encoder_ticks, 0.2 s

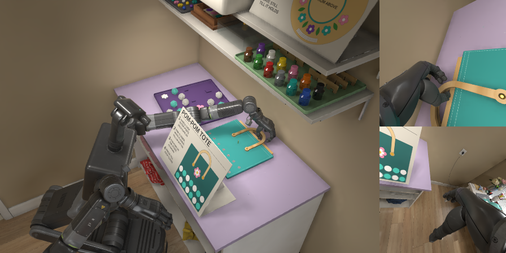R joints 58 111 17 123 118 -94 37, 320 -346 1043, 0 0 -100, 100 0 0, 96, tips 15 -12 123, 21 106 124, 4 106 125, -13 107 122, -28 104 102. L joints 103 18 -38 27 49 -73 -16, 800 289 825, -2 3 -100, -96 26 3, 29, tips 15 -24 124, 23 -68 126, 6 -68 126, -10 -41 65, -21 -39 60. Torso joints 102. Base. Camera 514 -955 2060, -6 73 -68, 100 6 -3
2705,3310,2239,3451,3394,977,2467,96,15,-12,123,21,106,124,4,106,125,-13,107,122,-28,104,102,3224,2250,1620,2359,2607,1222,1866,29,15,-24,124,23,-68,126,6,-68,126,-10,-41,65,-21,-39,60,102,0,0,2048

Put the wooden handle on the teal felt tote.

2704,3308,2237,3453,3393,977,2468,96,15,-12,123,21,106,124,4,106,125,-13,107,122,-28,104,102,3241,2267,1507,2356,2709,1246,1881,29,15,-25,124,23,-68,126,6,-68,126,-10,-40,66,-21,-39,60,102,0,0,2048
